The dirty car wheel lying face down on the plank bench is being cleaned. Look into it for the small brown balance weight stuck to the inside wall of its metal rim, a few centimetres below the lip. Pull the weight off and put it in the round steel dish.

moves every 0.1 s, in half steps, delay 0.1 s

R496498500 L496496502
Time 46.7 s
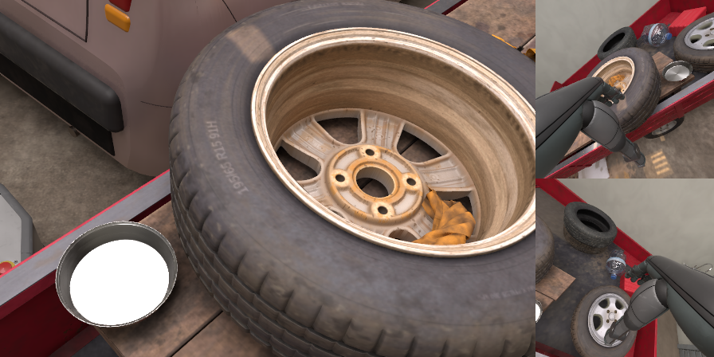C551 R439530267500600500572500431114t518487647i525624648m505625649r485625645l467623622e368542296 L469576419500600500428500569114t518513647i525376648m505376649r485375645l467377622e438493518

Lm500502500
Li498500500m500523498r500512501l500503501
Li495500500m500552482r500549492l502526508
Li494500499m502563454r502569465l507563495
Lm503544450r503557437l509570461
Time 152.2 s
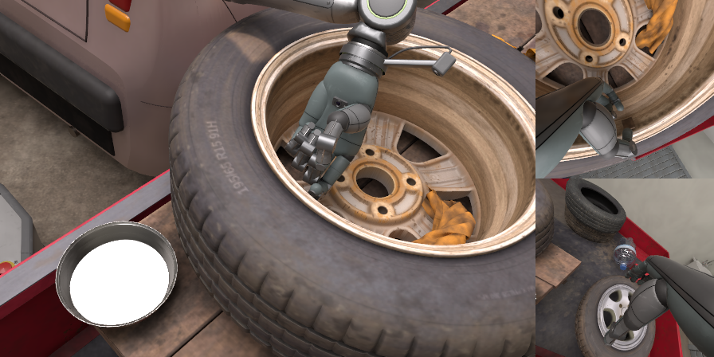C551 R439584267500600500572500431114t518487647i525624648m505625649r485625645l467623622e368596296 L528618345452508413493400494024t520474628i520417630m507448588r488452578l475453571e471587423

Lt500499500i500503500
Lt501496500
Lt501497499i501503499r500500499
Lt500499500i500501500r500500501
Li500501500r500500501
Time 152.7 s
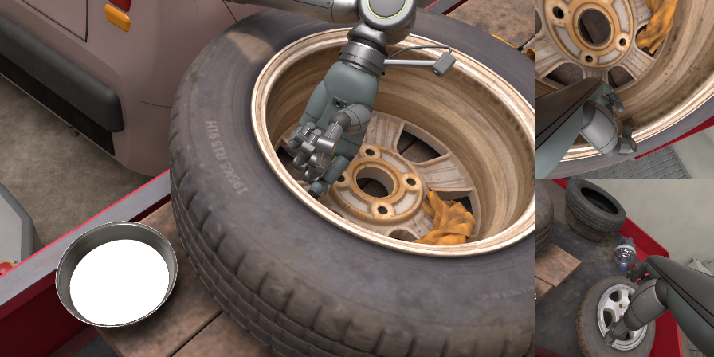C551 R439584267500600500572500431114t518487647i525624648m505625649r485625645l467623622e368596296 L528618345452508413493400494018t520470628i520420630m507449588r488452578l475453571e471587423

Lt500499500i499499500
Li500499500
Lt500499500
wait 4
L494498501
hold
hold
hold
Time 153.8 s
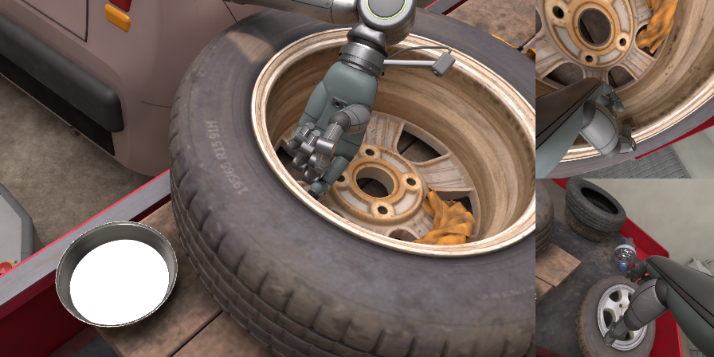C551 R439584267500600500572500431114t518487647i525624648m505625649r485625645l467623622e368596296 L528618345452508413493400494017t520469628i520419630m507449588r488452579l475454571e471588423

L491498495502504499500
L489498490502510499500
L483498482504516498500
L478500477505520497500
L479498479505520497500
L482498484504516498500
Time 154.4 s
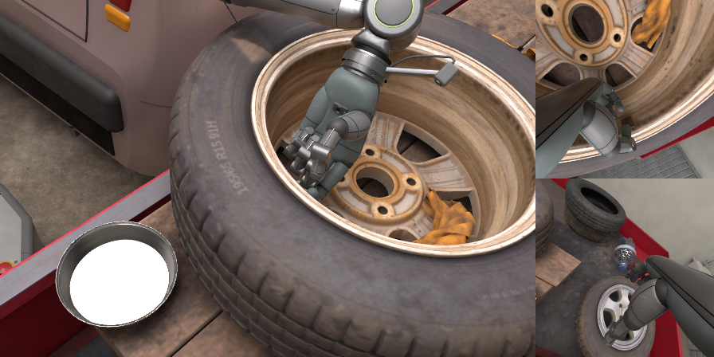C551 R439584267500600500572500431114t518487647i525624648m505625649r485625645l467623622e368596296 L526619342444511418492401493017t520469628i520419630m507449588r488452579l475454571e472581414

L485496491
hold
hold
hold
hold
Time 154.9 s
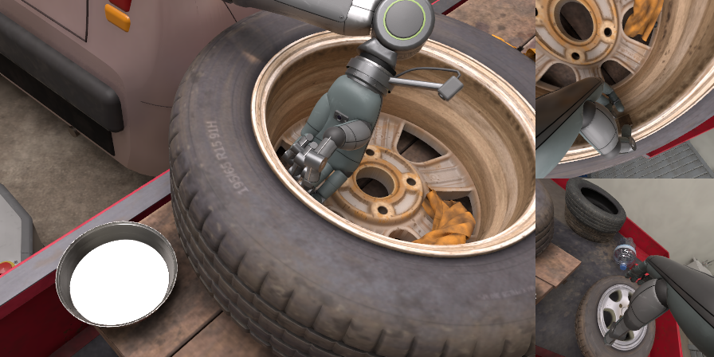C551 R439584267500600500572500431114t518487647i525624648m505625649r485625645l467623622e368596296 L525620341439512421491401492017t520469628i520419630m507449588r488452579l475454571e473577410

hold
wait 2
L488494503
hold
L488496503
hold
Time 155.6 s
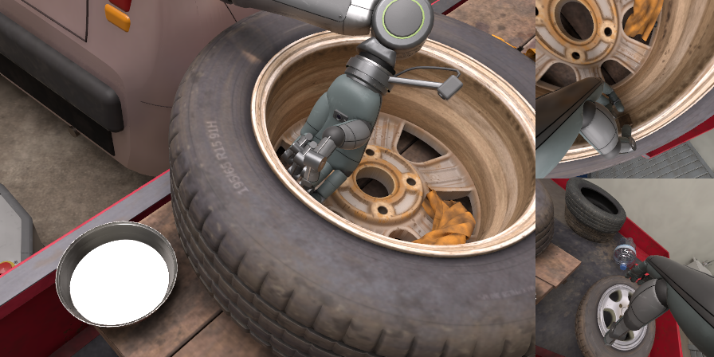C551 R439584267500600500572500431114t518487647i525624648m505625649r485625645l467623622e368596296 L524619341439512421491401492017t520469628i520419630m507449588r488452579l475454571e473579412

hold
hold
L487494495
L481494491500502500500
L477494489
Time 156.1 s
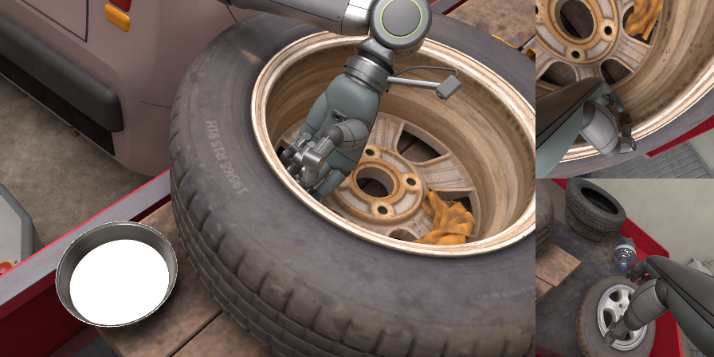C551 R439584267500600500572500431114t518487647i525624648m505625649r485625645l467623622e368596296 L524619341439512421491401492017t520469628i520419630m507449588r488452579l475454571e472580412

L480496490
hold
hold
Lt499501502
R495498498 L486496493
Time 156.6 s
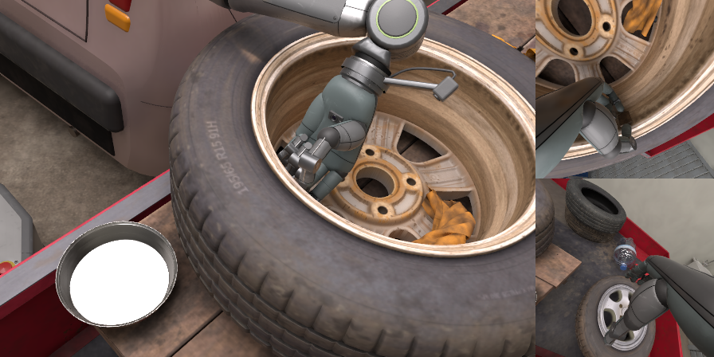C551 R440584267500600500572500431114t518487647i525624648m505625649r485625645l467623622e368596296 L523619340439512422491401492017t521468627i521419629m507449588r488452579l475454571e472582413

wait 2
Lt499498502i500503501
L485498491501500497500t499496501i500505500
hold
R496498500 Li500505500
Li500499500
